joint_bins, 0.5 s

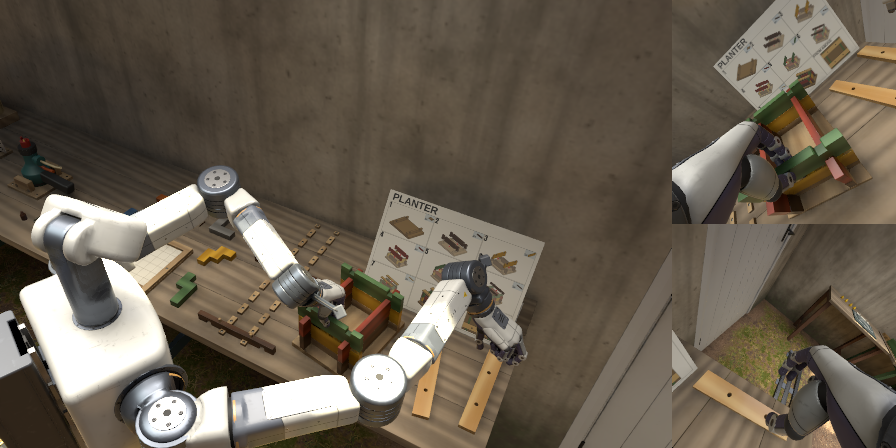R joints 89 27 -84 46 49 -90 84, 748 -363 995, 0 1 -100, 41 -91 0, 54, tips 15 12 124, 24 81 125, 6 81 125, -10 40 66, -22 39 59. L joints 99 5 -97 101 63 -97 111, 506 -66 987, 1 1 -100, -96 -28 -1, 8, tips 15 -35 124, 23 -58 126, 6 -58 125, -10 -43 56, -22 -42 51. Torso joints 672. Base. Camera -14 -735 1994, 47 60 -64, 80 -60 2

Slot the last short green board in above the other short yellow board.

128 128 128 128 128 128 128 143 128 128 128 128 128 128 128 128 128 128 128 128 128 128 128 128 127 127 127 128 128 128 0 127 129 129 128 128 128 128 128 128 128 128 128 128 128 128 128 128 128 128
